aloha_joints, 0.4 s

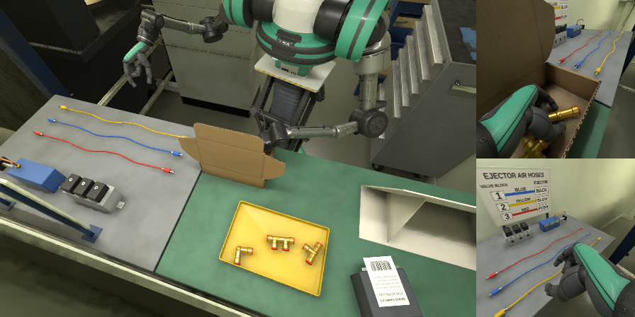R joints -17 41 40 127 53 -74 52, 418 -422 199, 37 44 -82, 77 -64 0, 25, tips 15 19 125, 15 74 126, 6 43 74, -10 41 66, -21 39 59. L joints 17 30 -41 111 40 -54 36, 407 -18 17, -17 -49 -85, -94 33 0, 16, tips 17 -24 124, 16 -68 125, 6 -43 68, -10 -41 60, -22 -39 55. Torso joints 343. Base. Camera 817 303 783, -44 -33 -84, -55 83 -3
[0.298, 0.524, -0.717, 1.939, 0.698, -0.944, 0.626, 0.17, 0.017, -0.024, 0.124, 0.016, -0.068, 0.125, 0.006, -0.043, 0.068, -0.010, -0.041, 0.060, -0.022, -0.039, 0.055, -0.290, 0.723, 0.698, 2.214, 0.919, -1.299, 0.911, 0.26, 0.015, 0.019, 0.125, 0.015, 0.074, 0.126, 0.006, 0.043, 0.074, -0.010, 0.041, 0.066, -0.021, 0.039, 0.059, 0.343, 0.000, 0.000, 0.000]

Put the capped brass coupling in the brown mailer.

[0.350, 0.554, -0.678, 2.068, 0.719, -1.087, 0.687, 0.17, 0.015, -0.028, 0.124, 0.015, -0.068, 0.125, 0.006, -0.043, 0.073, -0.010, -0.040, 0.066, -0.021, -0.039, 0.060, -0.291, 0.723, 0.700, 2.215, 0.919, -1.300, 0.911, 0.25, 0.015, 0.019, 0.125, 0.015, 0.074, 0.126, 0.006, 0.044, 0.074, -0.010, 0.041, 0.065, -0.022, 0.040, 0.059, 0.343, 0.000, 0.000, 0.000]
